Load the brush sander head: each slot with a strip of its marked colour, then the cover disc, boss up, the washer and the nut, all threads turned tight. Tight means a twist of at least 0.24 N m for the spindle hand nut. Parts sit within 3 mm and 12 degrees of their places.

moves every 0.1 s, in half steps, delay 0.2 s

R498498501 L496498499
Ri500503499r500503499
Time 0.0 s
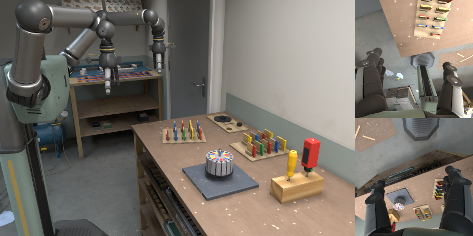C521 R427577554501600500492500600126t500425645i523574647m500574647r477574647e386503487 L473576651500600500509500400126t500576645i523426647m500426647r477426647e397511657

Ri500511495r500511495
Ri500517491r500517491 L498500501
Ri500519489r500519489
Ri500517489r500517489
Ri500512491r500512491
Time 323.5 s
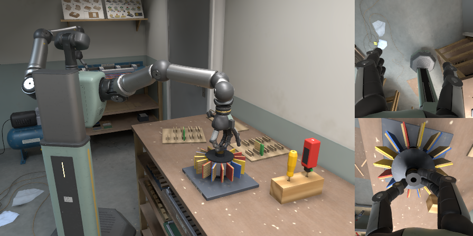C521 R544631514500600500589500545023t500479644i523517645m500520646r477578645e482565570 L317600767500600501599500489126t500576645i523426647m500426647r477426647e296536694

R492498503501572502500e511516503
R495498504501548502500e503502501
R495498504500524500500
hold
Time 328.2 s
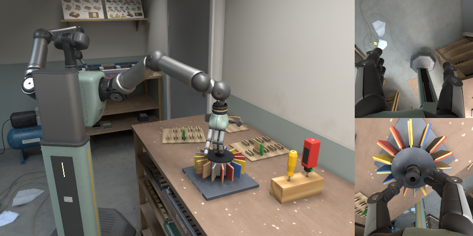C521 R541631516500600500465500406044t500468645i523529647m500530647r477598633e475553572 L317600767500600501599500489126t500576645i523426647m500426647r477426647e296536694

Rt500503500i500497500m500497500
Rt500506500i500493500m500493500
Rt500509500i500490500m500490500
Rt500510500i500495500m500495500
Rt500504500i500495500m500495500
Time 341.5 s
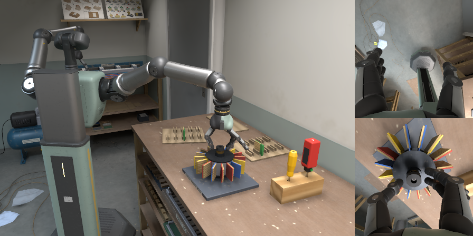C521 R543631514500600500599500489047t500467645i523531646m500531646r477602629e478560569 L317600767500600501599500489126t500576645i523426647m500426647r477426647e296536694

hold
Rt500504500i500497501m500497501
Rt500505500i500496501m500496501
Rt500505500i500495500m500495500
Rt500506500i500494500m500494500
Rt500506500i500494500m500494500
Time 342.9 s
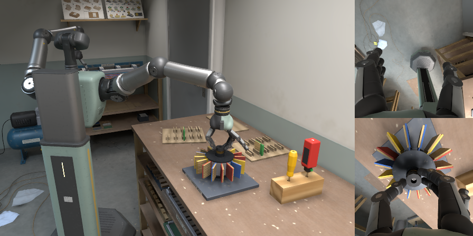C521 R543631514500600500599500489030t500475645i523515646m500523647r477602629e478560569 L317600767500600501599500489126t500576645i523426647m500426647r477426647e296536694

Rt500504499i500498499m500495498r500500501
Rt500513496i500492496m500489496r500498502
Rt500520493i500487494m500483495r500494505
Rt500521492i500485493m500483494r500494505
Rt500522491i500484493m500481493r500494505
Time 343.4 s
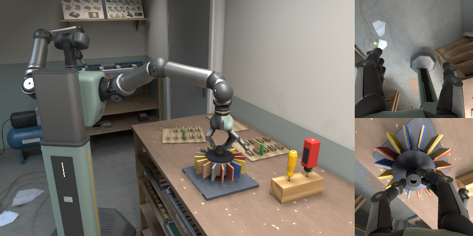C521 R543632514500600500599500489027t500477644i523513646m500521646r477601631e478560569 L317600767500600501599500489126t500576645i523426647m500426647r477426647e296536694

Rt500522491r500494505
Rt500523491i500484493m500480493r500493505
Rr500493505
R497498497500506500500r500493504
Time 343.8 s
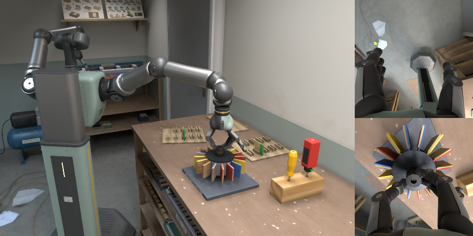C521 R543632514500600500599500489026t500478644i523512646m500521646r477593637e478560569 L317600767500600501599500489126t500576645i523426647m500426647r477426647e296536694

R497498497500520500500r500493504
R495498497500530500500r500493504e502502499
R495498497500534500500r500493504
R495498497500528500500
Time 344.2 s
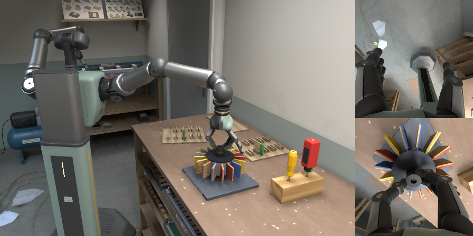C521 R543632514500600500597500477026t500478644i523511645m500521646r477585642e478560569 L317600767500600501599500489126t500576645i523426647m500426647r477426647e295536694

R497498497500514500500i500487494m500478492r500496502
hold
hold
Rt500512500m500490498
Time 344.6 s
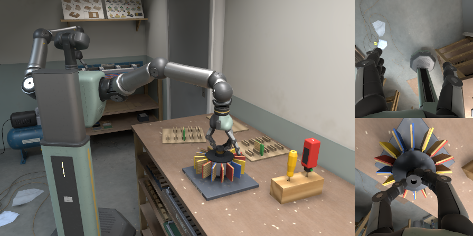C521 R543632514500600500594500466026t500478645i523510645m500522647r477579645e479560569 L317600767500600501599500489126t500576645i523426647m500426647r477426647e295536694

Rm500488497r500499500
hold
Rm500488497
R496500495500502500500t500513498
Ri500488495m500489498
Rt500513499
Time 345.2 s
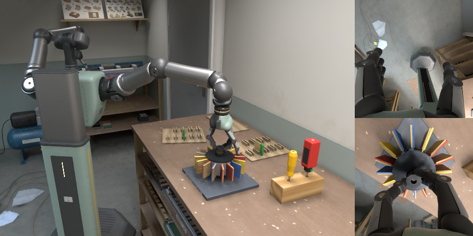C521 R543631515500600500594500465027t500478647i523510645m500523647r477578645e479561569 L317601767500600501599500489126t500576645i523426647m500426647r477426647e295536694

hold
hold
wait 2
R496502495500518500500
R496502495500532500500
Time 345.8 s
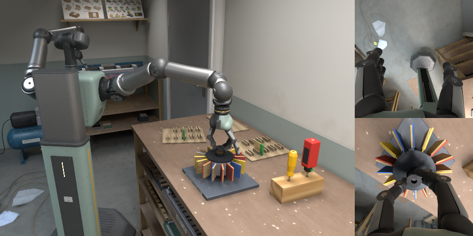C521 R543631515500600500594500465027t500479649i523510646m500523648r477578645e479561570 L317601767500600501599500489126t500576645i523426647m500426647r477426647e295536694

R496500495499524498500
R496500495499510498500
Rt500513498
Rm500489498
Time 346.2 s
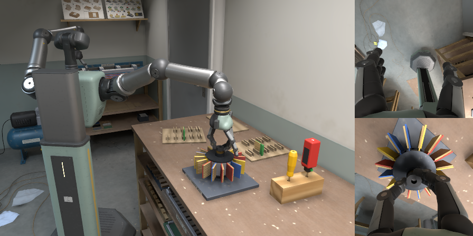C521 R543631515500600500587500451027t500478650i523508645m500523648r477578645e480562569 L317600767500600501599500489126t500576645i523426647m500426647r477426647e295536694

R496500495500504500500i500490495
R496500495500518500500t500513498
R496500493500530500500t500513498
R496500493499524498500m500489498
hold
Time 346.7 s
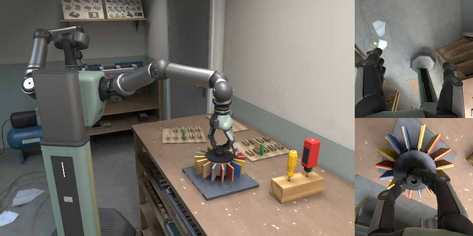C521 R542631515500600500583500445027t500478651i523508645m500523649r477578645e481563570 L317601767500600501599500489126t500576645i523426647m500426647r477426647e295536694

hold
hold
R496500493500518500500
R494500494500532500500
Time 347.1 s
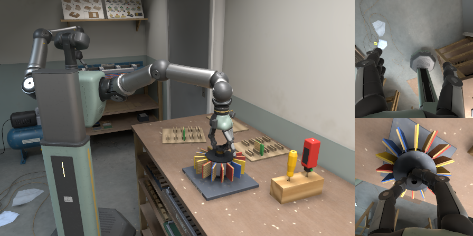C521 R542631515500600500579500439028t500478651i523506645m500523649r477578645e480563570 L317601767500600501599500489126t500576645i523426647m500426647r477426647e295536694

R496498493500526500500
hold
hold
R493498492499518498500t500513498i500495497
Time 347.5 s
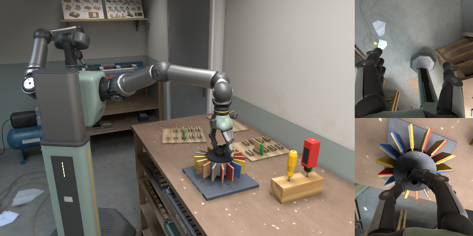C521 R542632515499600500569500428027t500478651i523504644m500523649r477578645e482565570 L317600767500600501599500489126t500576645i523426647m500426647r477426647e295536694

R493498492499532498500
R493496492500526500500m500489498
Rt500512498i500498498
Rt500512499i500499499
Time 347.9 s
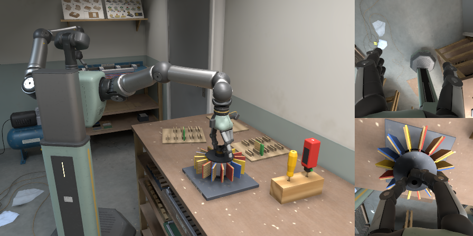C521 R542632515500600500559500419027t500479652i523502643m500523649r477578645e482566570 L317601767500600501599500489126t500576645i523426647m500426647r477426647e295536694

hold
Rt500509499m500492498
Rt500503499m500497499
Rt500499499i500500499m500500499
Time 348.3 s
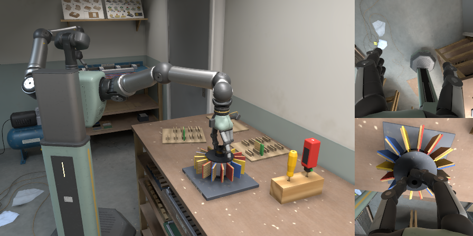C521 R542632515500600501558501418029t500478653i523502643m500524649r477578645e483566570 L317600767500600501599500489126t500576645i523426647m500426647r477426647e295536694

Rt500499499i500501500m500501500
Rt500499499
Rt500499499i500503500m500501500
Rt500497499i500505501m500503500
Rt500498497i500512502m500504499r500508496
Rt500497495i500521504m500504498r500516491
Rt500497495i500526504m500505498r500516490
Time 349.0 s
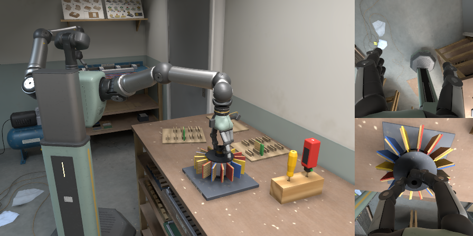C521 R542632515500600501557501418035t500475651i523504642m500527649r477582643e482566570 L317600767500600501599500489126t500576645i523426647m500426647r477426647e295536694

Rt500497495i500531503m500506498r500515490
Rt500495497i500528501m500508499r500510492
Rt500494498i500511500m500508499r500507494
Ri500500501m500505500r500504497
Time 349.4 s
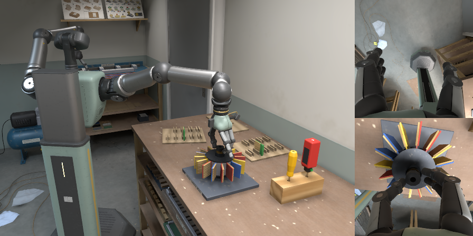C521 R541631514500600500557500418043t500473646i523533646m500533647r477598633e482566569 L317600767500600501599500489126t500576645i523426647m500426647r477426647e295536694

Ri500494501m500501500r500503498
Rt500499500i500494501m500498500
Ri500495500m500497500
Rm500497500
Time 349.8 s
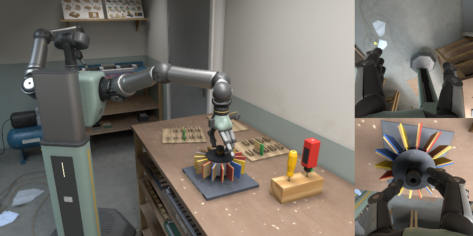C521 R542631514500600500557500418051t500468645i523532647m500536647r477603629e482566570 L317601767500600501599500489126t500576645i523426647m500426647r477426647e295536695

Rm500497500
R497500499500496500500m500497500
R497500499499478498500m500497500
R499498496499456498500m500497500
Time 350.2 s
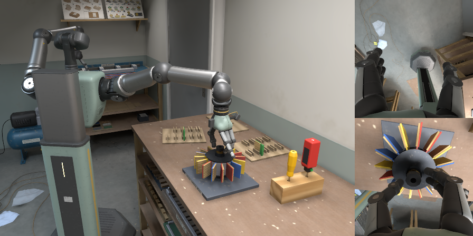C521 R542631514500600500558500418048t500468645i523530647m500534647r477603629e482566570 L317600767500600501599500489126t500576645i523426647m500426647r477426647e295536694

R499496496500432500500m500497500
R501498496500414500500
R503498497501404497500
R503498497501398497500
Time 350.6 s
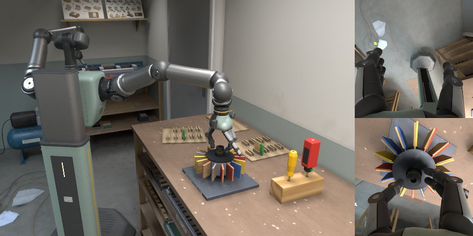C521 R542631514500600500588500453045t500468645i523530647m500531647r477603629e480562570 L317600767500600501599500489126t500576645i523426647m500426647r477426647e295536694

R501498497499402498500
R502498499499408498500
R502498499501424497500
R500500500502444499500
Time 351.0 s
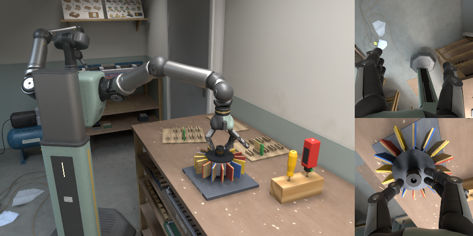C521 R544631514500600499597500525044t500468645i523530647m500530647r477603629e477558570 L317600767500600501599500489126t500576645i523426647m500426647r477426647e295536694

R499498498500470500500
hold
hold
hold
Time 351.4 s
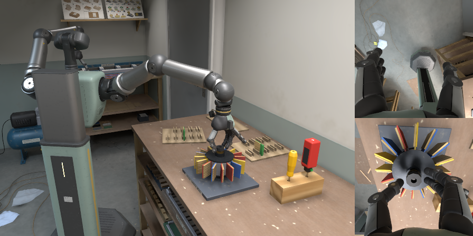C521 R544631514500600500587500550044t500468645i523530647m500530647r477603629e477557570 L317600767500600501599500489126t500576645i523426647m500426647r477426647e295536695

Rt500504500i500496500m500496500
Rt500506500i500495500m500494500
Ri500495500
Rt500506500i500495500m500494500
Rt500506500i500495500m500494500
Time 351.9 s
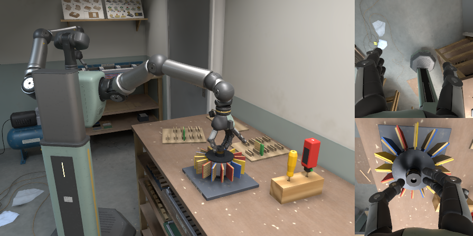C521 R544631514500600500587500549036t500472645i523526647m500526647r477603629e477557570 L317600767500600501599500489126t500576645i523426647m500426647r477426647e295536694

Rt500506500i500495500m500494500
Rt500506500i500495500m500499500
Rt500501499i500495500
Rt500500499i500495500
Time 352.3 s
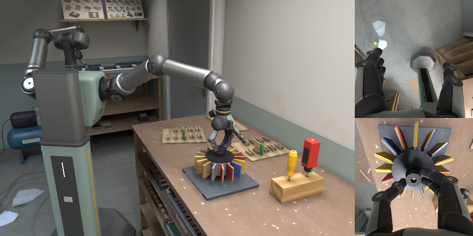C521 R544631514500600500587500549028t500477646i523521647m500523648r477603629e477557570 L317600767500600501599500489126t500576645i523426647m500426647r477426647e295536694

R497500499i500495500
Ri500495500
Ri500495500m500499499
Rt500505499i500497499m500495499
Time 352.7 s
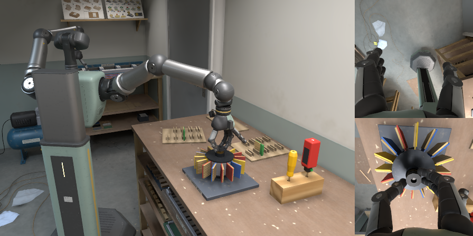C521 R544631514500600500587500549029t500477645i523514647m500523647r477603629e477557570 L317600767500600501599500489126t500576645i523426647m500426647r477426647e295536694

Rt500514495i500491496m500488496r500497502
Rt500523491i500485493m500481494r500494505
Rt500524490i500483492m500479493r500494505
Ri500483492m500479492r500494505
Rt500523490r500494505
Rr500493505
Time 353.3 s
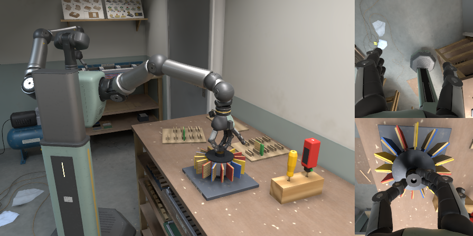C521 R544632514500600500587500549026t500479644i523513646m500522647r477596635e477557570 L317600767500600501599500489126t500576645i523426647m500426647r477426647e295536694

Rr500493505
hold
R497498499500506500500i500484493r500496503
R497498497500518500500
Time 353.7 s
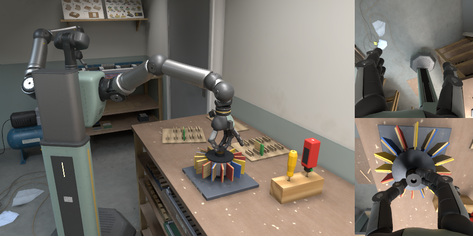C521 R544632514500600500587500549026t500479644i523513646m500522647r477589640e477557570 L317600767500600501599500489126t500576645i523426647m500426647r477426647e295536694

R497498497500528500500r500499500
R497496497500532500500t500517493i500489495m500483494
R495496497500532500500t500518493i500488495r500501499e500502500
R497498497500534500500t500520492i500487495m500481494
